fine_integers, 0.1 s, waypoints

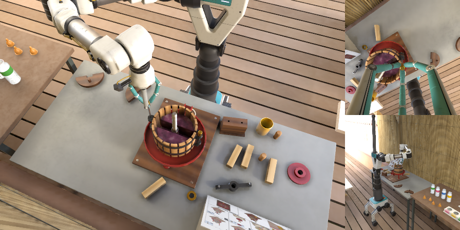R 451 -129 335, -1 -1 -100, -89 -46 1, 11, tips 0 -11 199, 10 6 199, -12 7 199. Base. Camera 855 126 1091, -45 -18 -88, -33 94 -2
45113,-12875,33460,26689,-16312,-65,1134,0,-1148,19892,993,559,19946,-1161,656,19891,0,0,0

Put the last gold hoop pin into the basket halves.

45113,-12875,27960,26691,-16314,-64,0,0,-751,19891,394,356,19746,-560,353,19688,7,19,2
